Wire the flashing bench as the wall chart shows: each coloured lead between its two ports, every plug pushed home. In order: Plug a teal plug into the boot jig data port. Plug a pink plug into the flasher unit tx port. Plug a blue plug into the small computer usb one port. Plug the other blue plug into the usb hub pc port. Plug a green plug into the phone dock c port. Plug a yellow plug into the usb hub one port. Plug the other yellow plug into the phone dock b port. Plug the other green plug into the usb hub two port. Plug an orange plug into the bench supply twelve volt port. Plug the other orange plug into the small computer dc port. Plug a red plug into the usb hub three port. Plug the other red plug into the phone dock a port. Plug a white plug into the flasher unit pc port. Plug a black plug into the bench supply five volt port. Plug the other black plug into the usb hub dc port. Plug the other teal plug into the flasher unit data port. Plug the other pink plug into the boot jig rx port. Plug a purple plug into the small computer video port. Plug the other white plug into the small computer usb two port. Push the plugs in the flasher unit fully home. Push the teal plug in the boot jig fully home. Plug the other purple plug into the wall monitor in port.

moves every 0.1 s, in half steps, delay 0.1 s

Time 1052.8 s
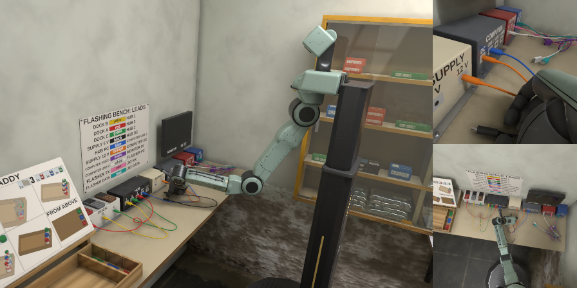C518 R452706641461590519543500590006t522538629i524574630m508553589r486548580e550661597

R503506495
R501506498
hold
Rt498499501
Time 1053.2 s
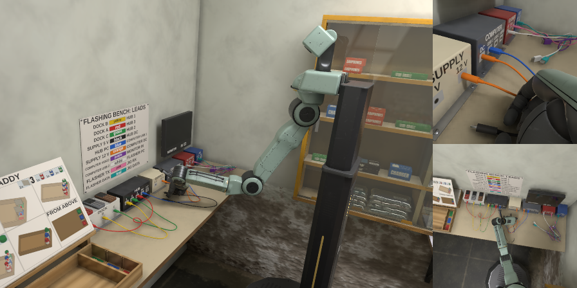C518 R452706640460590519543500590005t523539628i524574630m508553589r486548580e551661597

Ri499500501
hold
Rt499501501i500498501
Rt499504500i500495500
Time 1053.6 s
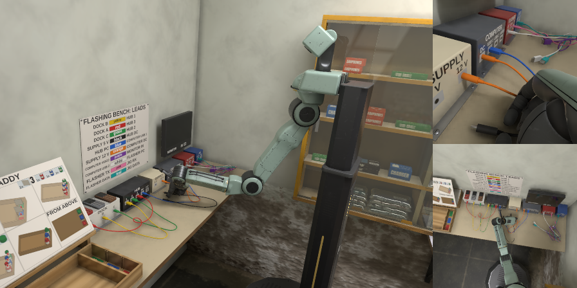C518 R452706640460590519543500590005t523539628i524574631m508553589r486548580e551661597

Ri501495500
Ri501495500
Rt500502500i501495500
Rt499502501i500495500
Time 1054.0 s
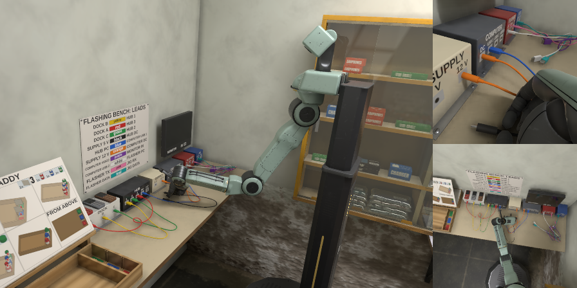C518 R452706640460590519543500590000t523543628i525568630m508553589r486548580e551661596

Rt499503501i500495500
Rt499503501i500496500
Rt499503501i500496500
Rt499500500i500498499
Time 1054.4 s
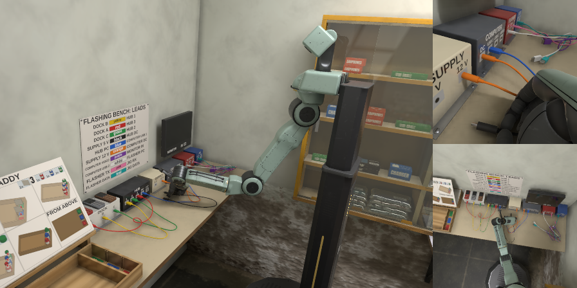C518 R452706639460590519543500590000t523545629i525564631m508553589r486548580e551661596

Rt500503499i501496498m500500498r500500498
Rt500504498i501495497m500500496r500500496
hold
Rm500500496r500500496
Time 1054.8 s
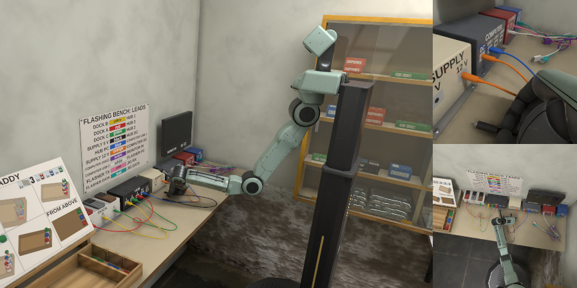C518 R452706640460590519543500590000t523545628i525563631m508553586r486548577e551661596

Ri501496498m500500496r500500497
Rm500500496r500501497
Rr500501498
hold
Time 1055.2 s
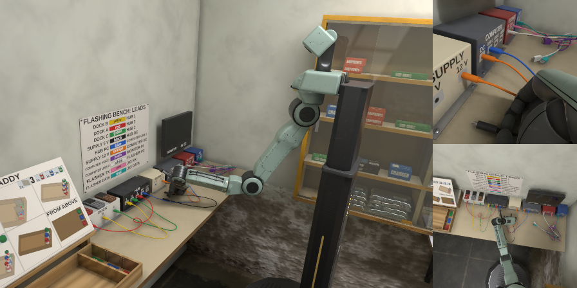C518 R452706639460590519543500590000t523545628i525563631m508553582r486549573e551661596

R501498502m500500499r500501498
R501488502m500500498
R501472502r500501498
R498460501t499502499i500497498
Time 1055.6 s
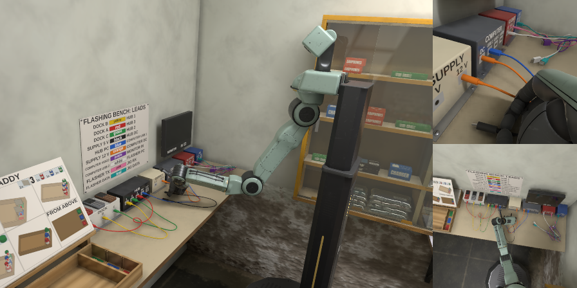C518 R452704640461590519543500590000t523545629i525563631m509553580r486550571e551661596

R472470504499506498500m500500501r500500501
R447486510499510496500m500500502
R450492509499508496500r500499502
R472488504
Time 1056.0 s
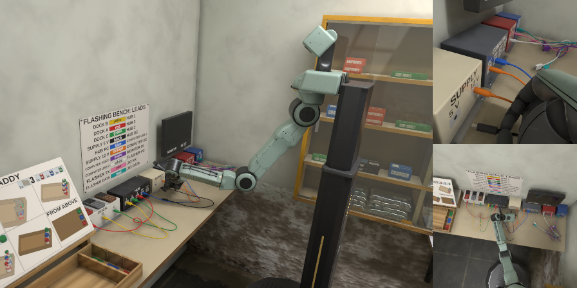C518 R445699641463591520547500588000t523545629i525563631m509553581r486550572e542656597

R492488502
Rm500500501
hold
hold
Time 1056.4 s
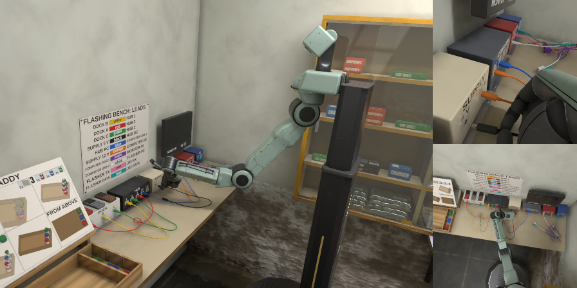C518 R443697641463591520548500588000t523545629i525563631m509553582r486550572e538653597

hold
hold
hold
R498502501508504514500r500500501
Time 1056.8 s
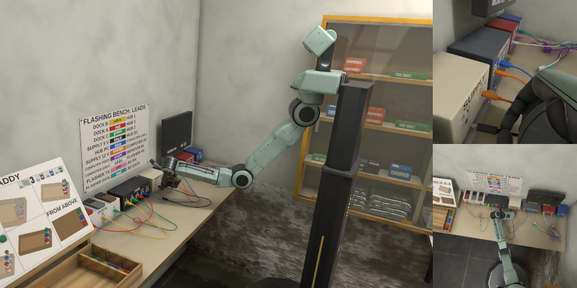C518 R443697641463591520548500588000t523545629i525563631m509553582r486550572e538653597

R494504500514506525500
R496504499510504518500
hold
hold
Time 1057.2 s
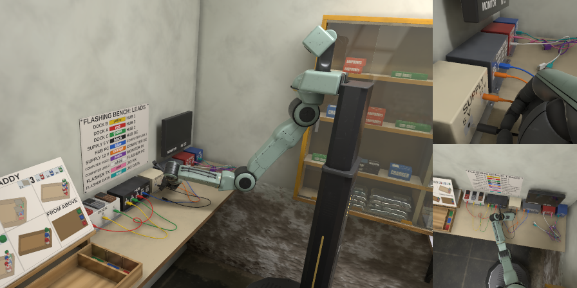C518 R441697642453584527550500586000t523545629i525563631m509553582r486550573e542656596

hold
hold
hold
R498498501
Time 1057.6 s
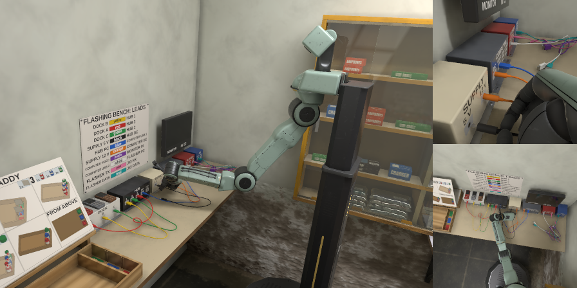C518 R441697642453584527550500586000t523545629i525563631m509553582r486550573e542656596

R493498504
R489500505
R493500504
hold
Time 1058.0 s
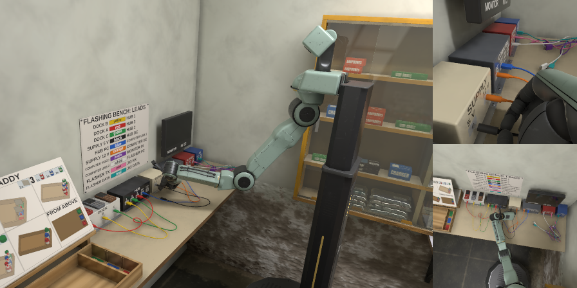C518 R440697642453584527550500586000t522545629i525563631m509553582r486550573e540655596

R498500501
hold
Rt501503499
Rr500500499
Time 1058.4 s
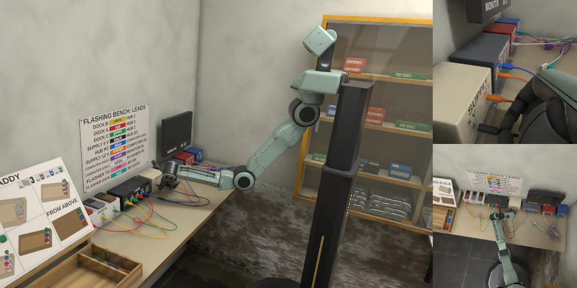C518 R440697642453584527550500586000t521545629i525563631m509553582r486550573e540655596

Rm500500499
Ri501496498r500501498
Rm500500498
Rr500501498
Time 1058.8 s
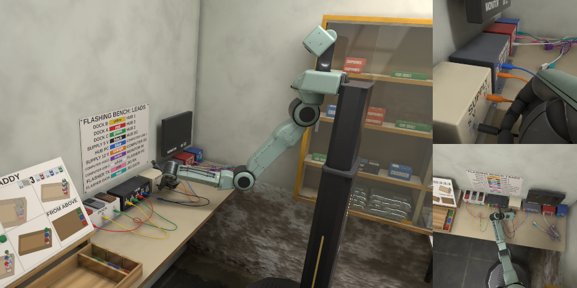C518 R440697642453584527550500586000t521545629i525563631m509553581r486550572e540655596

R495500504t502506497i501494497
R489500505t502509496i501492496m500501498
R489500505i501491495m500501497r500500498
R491498505i502491495r500501498
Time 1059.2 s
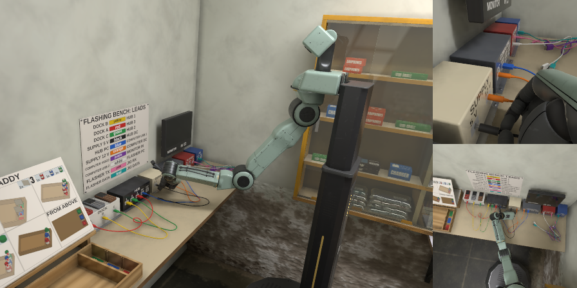C518 R439697643454584527550500586000t521545628i525563631m509553579r486551570e539654596

Rt502509496m500500498r500501498
hold
hold
R489498503
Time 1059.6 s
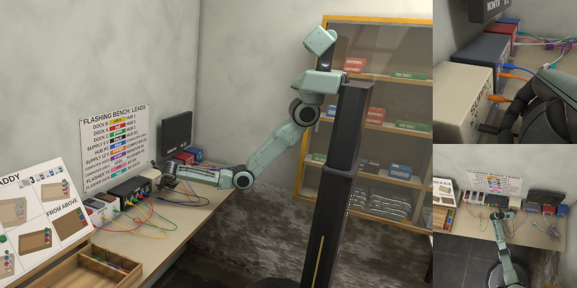C518 R439697643454584527550500586000t521545629i526563631m509554576r486552568e539654596

R483496505
R479494506501498502500
R475496507
R478498509
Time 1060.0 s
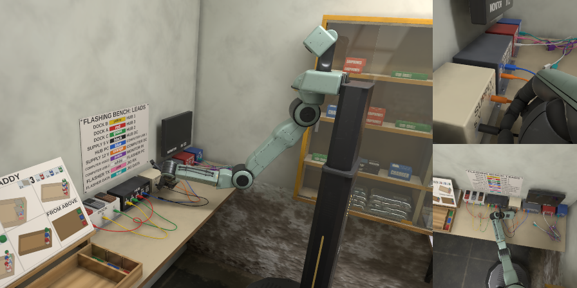C518 R438697643453584527550500586000t521545629i526563631m509554576r486552568e538653597

R476498509
R474498510
hold
hold
